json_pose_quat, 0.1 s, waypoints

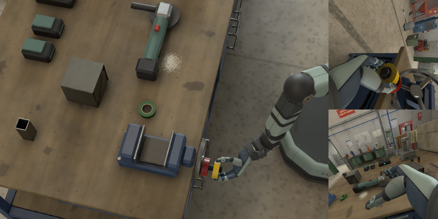R 492 -47 272, 43 82 -38, 89 -46 1, 81, tips 13 -10 103, 18 89 104, 3 90 105, -11 90 102. L 469 578 22, 93 33 16, 8 -61 79, 55, tips 13 -8 105, 17 -76 106, 3 -75 105, -10 -72 102. Camera 409 1191 1791, 15 -40 -90, -97 -25 -5
{"right": {"position": [0.492, -0.047, 0.272], "rotation": [0.285, -0.707, -0.435, -0.480], "gripper": 0.081, "thumb": [0.013, -0.010, 0.103], "index": [0.018, 0.089, 0.104], "middle": [0.003, 0.090, 0.105], "ring": [-0.011, 0.090, 0.102]}, "left": {"position": [0.469, 0.578, 0.022], "rotation": [0.220, 0.521, 0.383, 0.730], "gripper": 0.055, "thumb": [0.013, -0.008, 0.105], "index": [0.017, -0.076, 0.106], "middle": [0.003, -0.075, 0.105], "ring": [-0.010, -0.072, 0.102]}}

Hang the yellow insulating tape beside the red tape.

{"right": {"position": [0.492, -0.046, 0.273]}, "left": {"position": [0.482, 0.578, 0.020], "rotation": [0.220, 0.520, 0.384, 0.730], "gripper": 0.041, "thumb": [0.013, -0.022, 0.103], "index": [0.017, -0.071, 0.107], "middle": [0.003, -0.068, 0.104]}}
